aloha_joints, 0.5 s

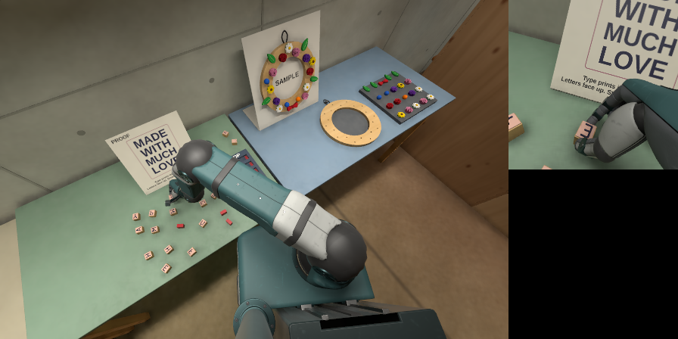R joints -53 77 89 -32 43, 404 515 26, -17 46 -87, 94 35 0, 12, tips 15 26 124, 15 64 125, 7 44 71. Torso joints 831. Base. Camera 5 168 945, 48 -4 -87, -8 -100 0
[-0.926, 1.341, 1.557, -0.557, 0.744, 0.13, 0.015, 0.026, 0.124, 0.015, 0.064, 0.125, 0.007, 0.044, 0.071, 0.831, 0.000, 0.000, 0.000]

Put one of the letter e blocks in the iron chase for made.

[-0.949, 1.310, 1.464, -0.296, 0.219, 0.00, 0.016, 0.040, 0.121, 0.017, 0.051, 0.121, 0.007, 0.044, 0.065, 0.831, 0.000, 0.000, 0.000]
